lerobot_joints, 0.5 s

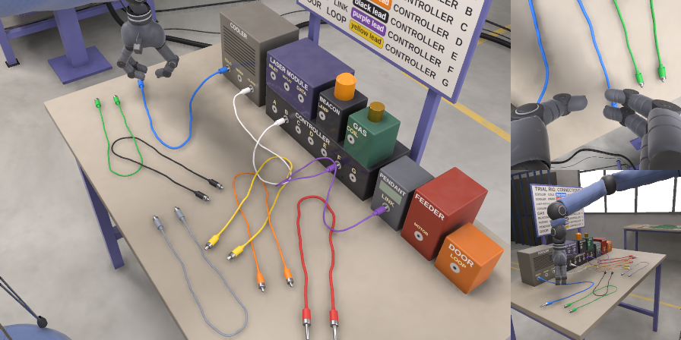R joints 83 14 -106 86 -68 -8 35, 777 67 85, 6 6 -100, -60 80 1, 25, tips 0 -25 159, 15 22 160, -15 23 160. Torso joints 854. Base. Camera 93 -925 874, 53 47 -70, 66 -75 0
{"j1.pos": 82.7, "j2.pos": 14.0, "j3.pos": -105.7, "j4.pos": 86.3, "j5.pos": -67.8, "j6.pos": -8.4, "j7.pos": 35.0, "grip.pos": 16, "thumb_x.pos": 0.0, "thumb_y.pos": -24.6, "thumb_z.pos": 158.7, "index_x.pos": 15.2, "index_y.pos": 22.5, "index_z.pos": 160.4, "middle_x.pos": -15.2, "middle_y.pos": 22.9, "middle_z.pos": 159.9, "t1.pos": 854.4, "forward.pos": 0.0, "left.pos": 0.0, "turn_left.pos": 0.0}

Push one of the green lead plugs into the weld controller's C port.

{"j1.pos": 82.1, "j2.pos": 9.6, "j3.pos": -109.6, "j4.pos": 90.4, "j5.pos": -63.8, "j6.pos": -7.1, "j7.pos": 15.5, "grip.pos": 16, "thumb_x.pos": 0.0, "thumb_y.pos": -24.2, "thumb_z.pos": 158.6, "index_x.pos": 15.2, "index_y.pos": 23.2, "index_z.pos": 160.7, "middle_x.pos": -15.2, "middle_y.pos": 23.0, "middle_z.pos": 159.9, "t1.pos": 854.8, "forward.pos": 0.0, "left.pos": -0.1, "turn_left.pos": 0.0}
